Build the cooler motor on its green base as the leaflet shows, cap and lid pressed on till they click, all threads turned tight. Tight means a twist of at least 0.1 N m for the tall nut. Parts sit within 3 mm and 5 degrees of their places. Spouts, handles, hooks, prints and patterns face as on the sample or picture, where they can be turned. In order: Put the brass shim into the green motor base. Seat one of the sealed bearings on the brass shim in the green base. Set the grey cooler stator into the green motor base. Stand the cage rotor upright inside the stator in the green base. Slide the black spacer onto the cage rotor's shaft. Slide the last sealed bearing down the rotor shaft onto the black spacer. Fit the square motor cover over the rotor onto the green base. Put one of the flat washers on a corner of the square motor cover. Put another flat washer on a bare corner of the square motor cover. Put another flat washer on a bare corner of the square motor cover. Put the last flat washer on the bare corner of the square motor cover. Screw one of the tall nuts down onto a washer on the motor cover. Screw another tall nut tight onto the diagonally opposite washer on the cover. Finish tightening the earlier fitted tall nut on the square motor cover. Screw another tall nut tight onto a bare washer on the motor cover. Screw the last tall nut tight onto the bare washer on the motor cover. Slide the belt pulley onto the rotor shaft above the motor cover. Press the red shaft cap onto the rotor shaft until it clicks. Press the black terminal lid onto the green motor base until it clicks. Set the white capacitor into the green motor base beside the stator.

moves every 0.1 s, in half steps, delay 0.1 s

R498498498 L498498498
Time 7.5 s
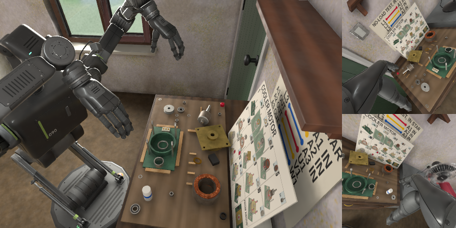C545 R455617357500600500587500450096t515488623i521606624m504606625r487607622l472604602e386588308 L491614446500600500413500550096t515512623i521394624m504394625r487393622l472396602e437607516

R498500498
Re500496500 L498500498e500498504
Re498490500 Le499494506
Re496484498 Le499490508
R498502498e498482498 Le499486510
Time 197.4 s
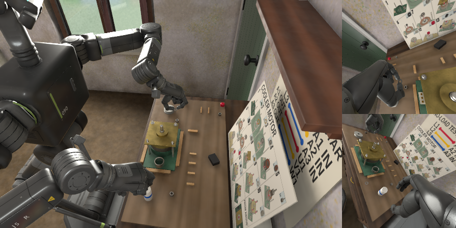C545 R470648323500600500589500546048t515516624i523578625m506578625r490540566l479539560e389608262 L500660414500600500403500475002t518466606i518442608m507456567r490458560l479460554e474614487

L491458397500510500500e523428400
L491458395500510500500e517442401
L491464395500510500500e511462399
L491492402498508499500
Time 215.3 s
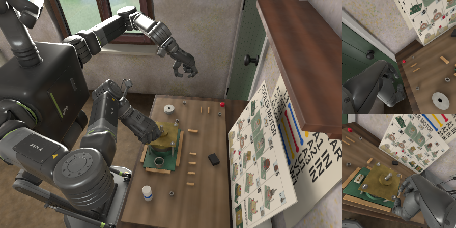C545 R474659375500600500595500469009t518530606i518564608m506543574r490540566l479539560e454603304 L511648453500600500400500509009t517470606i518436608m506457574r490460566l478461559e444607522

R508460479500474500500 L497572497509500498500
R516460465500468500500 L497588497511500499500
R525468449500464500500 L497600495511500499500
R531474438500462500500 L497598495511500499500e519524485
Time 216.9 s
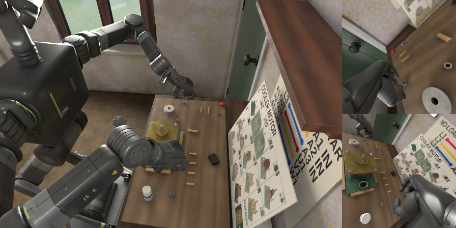C545 R495644337499600501583500556009t518530606i518564608m506543574r490540566l479539560e418606270 L511680452501599512400500509010t517471606i518436608m506457574r490460566l478461559e449617518

R499520496498486499500
hold
hold
hold
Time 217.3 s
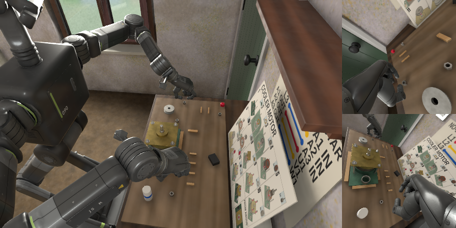C545 R496649334499600500574500567009t518530606i518564608m506543574r490540566l479539560e418608269 L511680452501599512400500509010t517471606i518436608m506457574r490460566l478461559e449617518

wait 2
R499498502 L498498501
hold
R498496501
hold
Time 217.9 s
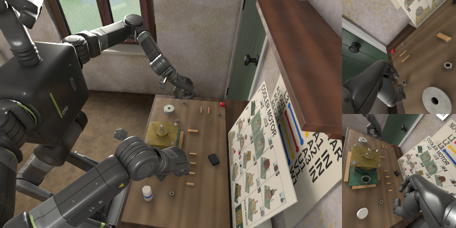C545 R496649334500600500574501567009t518530606i518564608m506543574r490540566l479539560e419608270 L511680453501599512400500509010t517471606i518436608m506457574r490460566l478461559e449617518

hold
hold
L498512499502498501500
L498526499502496501500
L498534499500496500500
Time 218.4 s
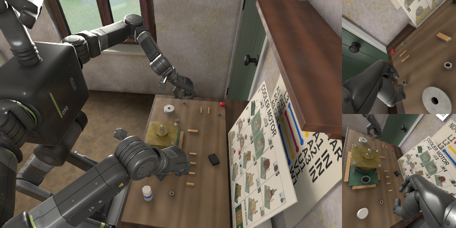C545 R496648334500600500574501567009t518530606i518564608m506543574r490540566l479539560e419608270 L511680453501599512400500508010t517471606i518436608m506457574r490460566l478461559e449617518

L500530500
L498518499
hold
hold
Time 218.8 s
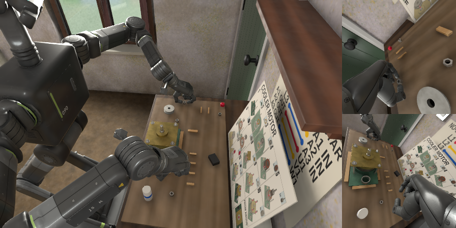C545 R496648334499600500574501567009t518530606i518564608m506543574r490540566l479539560e419608270 L511687453501599512400500506010t517471606i518436608m506457574r490460566l478461559e450620517

hold
Lt500495500i501505500
hold
Li501505500
Lt500498500i500506500
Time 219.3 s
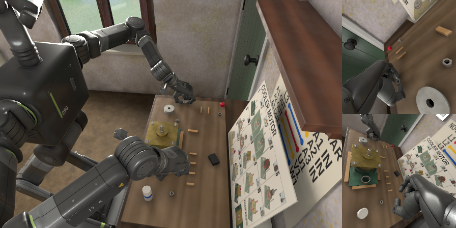C545 R496648334500600500574501567009t518530606i518564608m506543574r490540566l479539560e419608270 L511687452501599512400500506007t517469606i518438608m506457574r490460566l478461559e450620517

Lt500503500i500501499
Lt500500499i500503498m500500499r500500499l501500499
Lt501495497i501505496m500500497r500500497l501499497
Lt501493496i501506496
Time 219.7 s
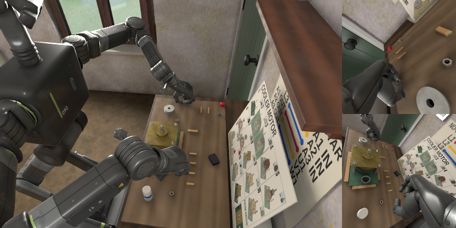C545 R496648334500600500574501567009t518530606i518564608m506543574r490540566l479539560e419608270 L511687452501599512400500506005t517469607i518441608m506457574r490460566l478461559e450620517

Lm500500497r500500497
Lt500493497i501508497m500500497r500500497l501500498
L498494501m500500497l500500498
L498488501m500500497r500500497l500500498
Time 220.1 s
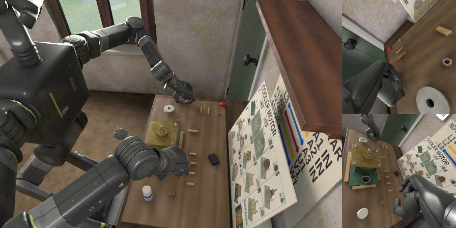C545 R496648334500600500574501567009t518530606i518564608m506543574r490540566l479539560e419608270 L511687452501599512400500506002t518466605i518442607m506456570r490460563l479460556e450620517

L500478500m500500497r500500497l500500498
L500468500
L498470499m500500497r500499497l500499498
L498482499
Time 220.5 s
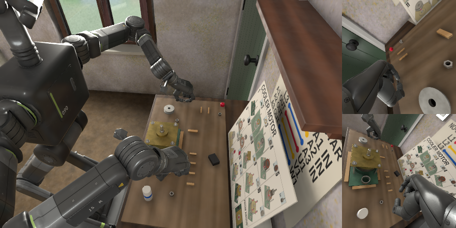C545 R496648334499600500574501567009t518530606i518564608m506543574r490540566l479539560e419608270 L511683453501599512400500506002t518466606i518442608m506456566r490460559l479460553e450618518

hold
Lm500499498r500499499l500499499
hold
L498494499
L496474493500498500500r500499499
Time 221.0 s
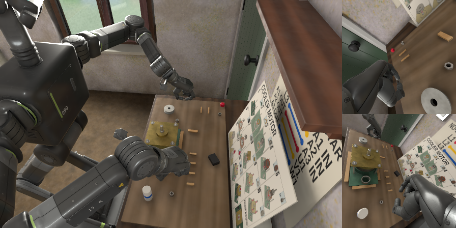C545 R496648334499600500574501567009t518530606i518564608m506543574r490540566l479539560e419608270 L511681452501599512400500506003t518466606i518442608m506456563r490458557l478458551e450618518

L494452479500492500500
L488442449500480500500e544480465
L482444420500470500500e572480432
L479448400502464501500e588482407
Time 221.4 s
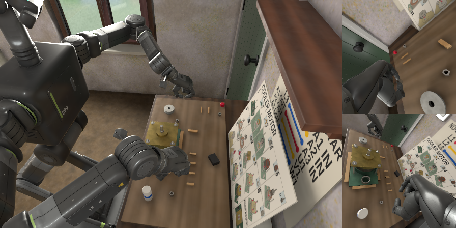C545 R496648335500600500574501567009t518530606i518564608m506543574r490540566l479539560e419608270 L510674448500599512400500500003t518466606i518442608m506455562r490458556l478458551e453616515

L477452395502462501500e587486390
L477454395502462501500e579486379
L477454395500462500500e569470372
L477456395500460500500e557446364
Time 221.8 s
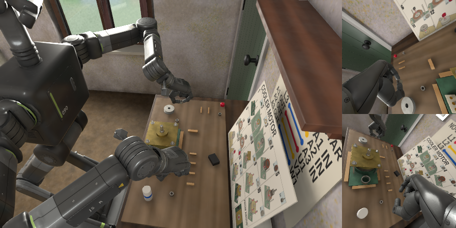C545 R496648334500600500574501567009t518530606i518564608m506543574r490540566l479539560e419608270 L506665428497599512403500475003t518466606i518442608m506455562r490458556l478458551e470612494

L476454397500460500500e539424366
Re500500500 L477458400500462500500e521414364
L479470408500466500500e506422374
L486494435500476500500e498444408
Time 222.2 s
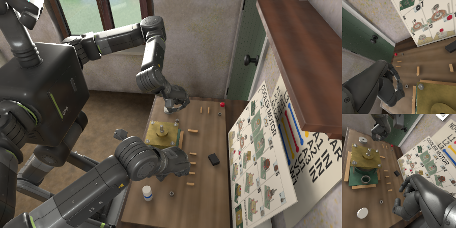C545 R496648334499600500574501567009t518530606i518564608m506543574r490540566l479539560e419609270 L501656407494599511413500450003t518466606i518442608m506455562r490458556l478458551e478599468

L491520466500486500500e496472443
Re498496499 L497522491e495482474
L498512499498498499500e497486491
L498502501
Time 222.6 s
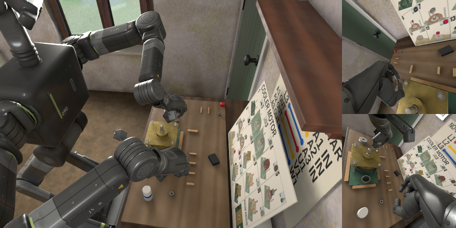C545 R496648334500600500574500567009t518530606i518564608m506543574r490540566l479539560e419609270 L499658397493599511420500440003t518466606i518442608m506455562r490458556l478458551e478591454

R498500501 L496502501
hold
hold
L499498502
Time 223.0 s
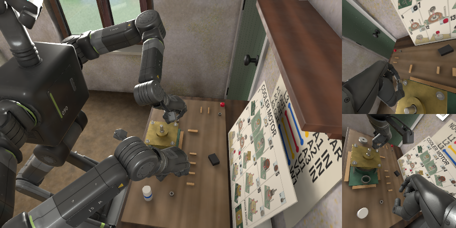C545 R496648334500600500574501567009t518530606i518564608m506543574r490540566l479539560e419608270 L499659397493599510420500440003t518466606i518442608m506455562r490458556l478458551e478590453

hold
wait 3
L499500504
hold
hold
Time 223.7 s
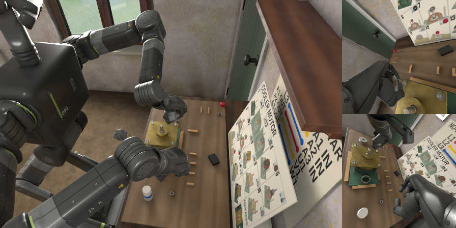C545 R496648334500600500574500567009t518530606i518564608m506543574r490540566l479539560e419608270 L499659397493599510420500440003t518466606i518442608m506455562r490458556l478458551e478590453

hold
L498506501t500494497i502508495r499499499
L498514499
L498518499
L498514501
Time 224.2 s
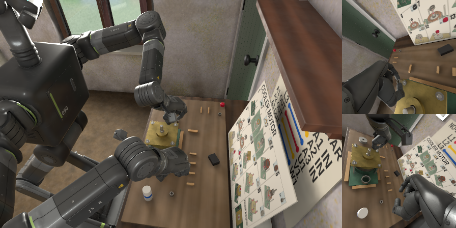C545 R496648334500600500574500567009t518530606i518564608m506543574r490540566l479539560e419608270 L499660397493599510420500440003t517466606i518442608m506455562r490457556l478458551e478591453

hold
L499502504
hold
hold
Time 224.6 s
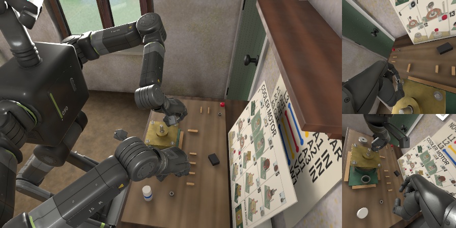C545 R496648334500600500574501567009t518530606i518564608m506543574r490540566l479539560e419608270 L499663397493599510420500440002t517466606i519442608m506455562r490457556l478458551e478593453

hold
L498500501
L498502501
hold
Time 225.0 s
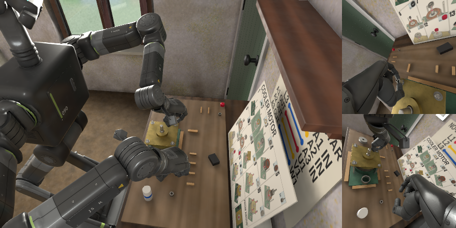C545 R496648334500600500574500567009t518530606i518564608m506543574r490540566l479539560e419608270 L499663397493599510420500440002t517466606i519442608m506455562r490457556l478458551e478593453

hold
L498500501
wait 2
L499500502500526500500
L499500502500556500500
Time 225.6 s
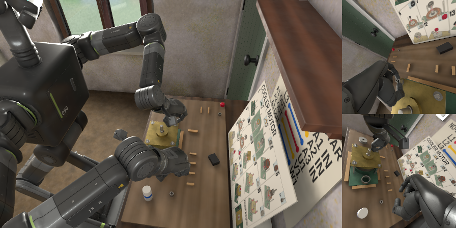C545 R496648334500600500574500567009t518530606i518564608m506543574r490540566l479539560e419608270 L499663397493599510420500440002t517466606i519442608m506455562r490457556l478458551e478593453

L499500502500586500500e493482560
L499500502500600500500
L499498502499610502500
L498498501499612502500e480502605
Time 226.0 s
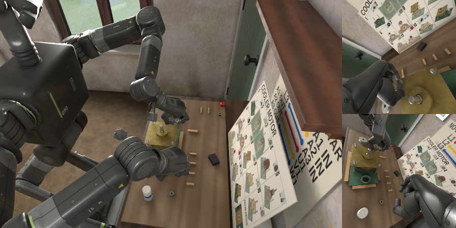C545 R496648334500600500574500567009t518530606i518564608m506543574r490540566l479539560e419608270 L500663397500599513400500496002t518466606i519442608m506455562r490457556l478458551e477591463

L498498501498612499500
L498498501498610499500e471506592
L496500501498600499500e473500569
L496500501499590502500e477486541
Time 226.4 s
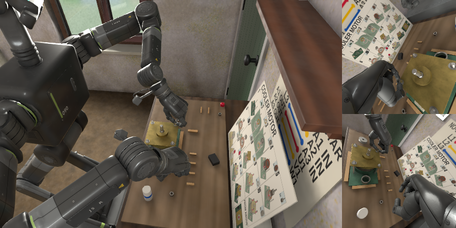C545 R496649334499600500574501567009t518530606i518564608m506543574r490540566l479539560e418608269 L501663397508599510425500566002t518466606i519442608m506455562r490457556l478458551e473592482

L495500503499580502500
L495498503499572502500
L497498503498568499500
L498498501498566499500e508560517
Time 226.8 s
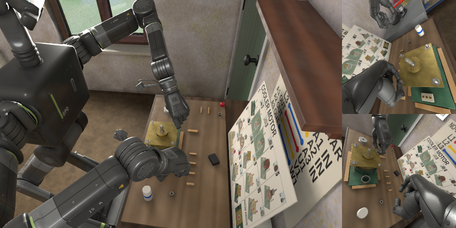C545 R496649334500600500574500567009t518530606i518564608m506543574r490540566l479539560e418608269 L501663396512599504470499595002t517466606i519441608m506455562r490457556l478458551e469590489

L498498501499572502500e513592514
L498498501499580502500e518612497
L497498503499588502500
L495498503500598500500
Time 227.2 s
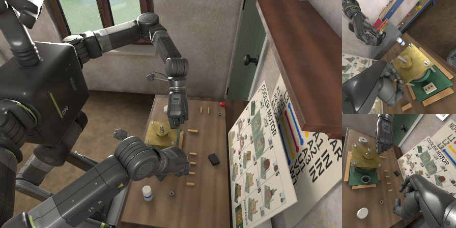C545 R496648334500600500574500567009t518530606i518564608m506543574r490540566l479539560e418608269 L501663396512599499513500599002t517466606i519442608m506455562r490457556l478458551e471606491

L495498503500608500500
L495498503500612500500t502495498i501509495
L495498503500610500500
L495498503500596500500e523494409
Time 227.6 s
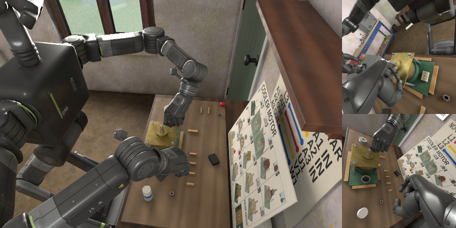C545 R496649334500600500574501567009t518530606i518564608m506543574r490540566l479539560e418608269 L500663395508599491574500567002t517466606i519442608m506455562r490457556l478458551e477615479

L497498503500572500500
L496498505501540498500
hold
hold
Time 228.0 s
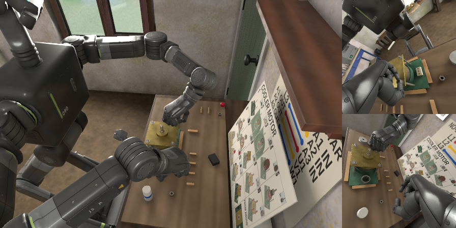C545 R496649334500600500574500567009t518530606i518564608m506543574r490540566l479539560e418608269 L500663395502599488598500521003t518467607i518442608m506455562r490457556l478458551e480615465

Lt500494497i501507496
Lt500497499i501503498
Lt500501500i500499500
hold
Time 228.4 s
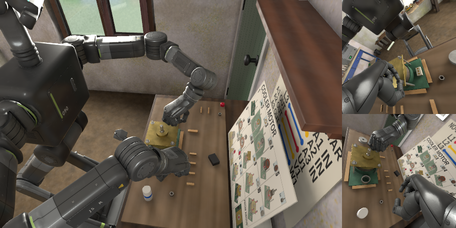C545 R496648334500600500574500567009t518530606i518564608m506543574r490540566l479539560e418608269 L500663395502599488598500521003t518467607i518442608m506455562r490457556l478458551e480615465

Lt501502500i500498500
Lt501503500i500498500
Lt500505501i499496500
Lt500503500m500500501r500500501
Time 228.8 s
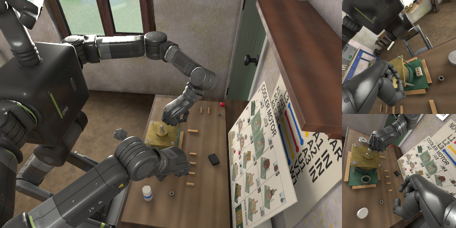C545 R496648334500600500574500567009t518530606i518564608m506543574r490540566l479539560e418608269 L499663395502599488598500521007t518470607i518440608m506455562r490457556l478458551e480615465

Lt499500500i499497500m500501505r500501502l500500503
Lm500502507r500502506l501502505
Lm500502508r500501504l500501503
Lm500500506r500502506l501502505
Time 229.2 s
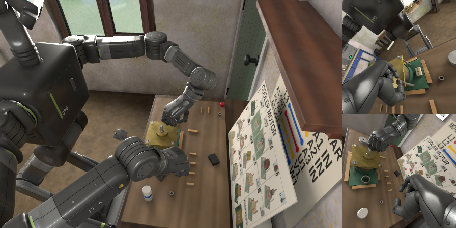C545 R496648334500600500574500567009t518530606i518564608m506543574r490540566l479539560e418608269 L499663395503599488598500522010t518471607i518437608m506457567r490458558l478459554e480615465

Lm500499505r500501505
L499498502500480500500m500500502e497496516
L499498502500452500500m500499502l500500502
L499498502500420500500r500500501e484496575
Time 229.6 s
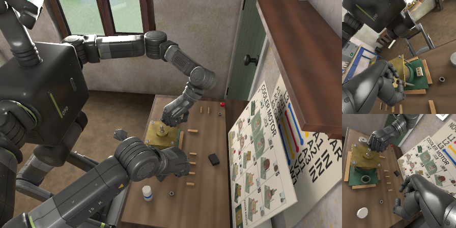C545 R496648334500600500574500567009t518530606i518564608m506543574r490540566l479539560e418608269 L500664395504599489595500530009t517471607i518436608m506457573r490460565l478461559e480614466

L499498504498398499500
L499496504498386499500l501500500e469484597
L499496502498384499500
L498496499498394499500e471450562
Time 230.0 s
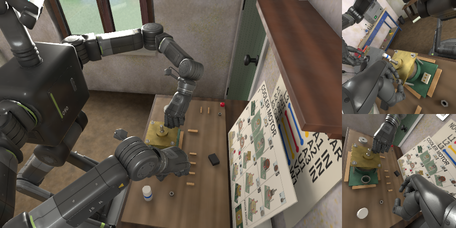C545 R496648334500600500574500567009t518530606i518564608m506543574r490540566l479539560e419608269 L500664396510599494555499584010t517471607i518436608m506456574r490460566l478461560e476613482

L498498499498406499500
L499496502498416499500
L499496502500422500500e488442511
L498496501500426500500e496460501
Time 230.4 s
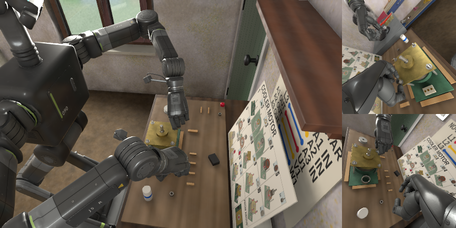C545 R496648334499600500574501567009t518530606i518564608m506543574r490540566l479539560e419608269 L501664396512599501494500600010t517471607i518436608m506456574r490460566l479461559e471603492

L498498501500428500500e502486492
L499500504500424500500
L501496502500414500500
L500494500499406498500
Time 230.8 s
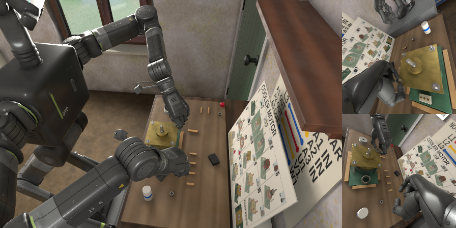C545 R496649334499600500574501567009t518530606i518564608m506543574r490540566l479539560e419609270 L500664397510599507446499584010t517471607i518436608m506456574r490460566l479461559e471598491

L498498499499396498500
L498498501500388500500e530494411
L499498502500384500500
L499496502500380500500e526500391
